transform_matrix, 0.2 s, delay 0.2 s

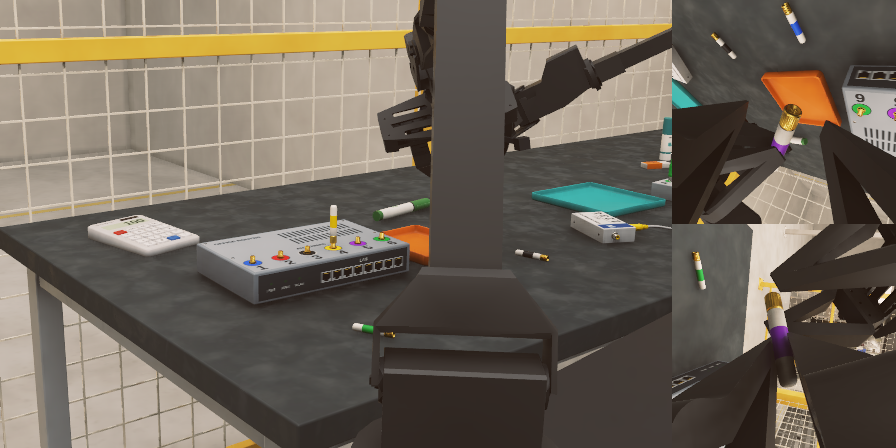R 449 -9 168, -16 96 -23, -34 17 93, 7. L 427 13 166, 32 -59 -74, 67 69 -26, 40. Camera -217 846 376, 69 -68 -26, -70 -71 2
right matrix: -0.929 -0.336 -0.157 0.449 -0.224 0.170 0.960 -0.009 -0.296 0.926 -0.233 0.168; gripper: 0.007
left matrix: -0.666 0.674 0.321 0.427 0.416 0.692 -0.590 0.013 -0.620 -0.259 -0.741 0.166; gripper: 0.040

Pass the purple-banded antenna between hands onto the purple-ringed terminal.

right matrix: -0.910 -0.375 -0.176 0.451 -0.272 0.220 0.937 -0.021 -0.312 0.901 -0.302 0.157; gripper: 0.000
left matrix: -0.700 0.662 0.268 0.438 0.467 0.708 -0.530 0.063 -0.541 -0.245 -0.805 0.179; gripper: 0.066
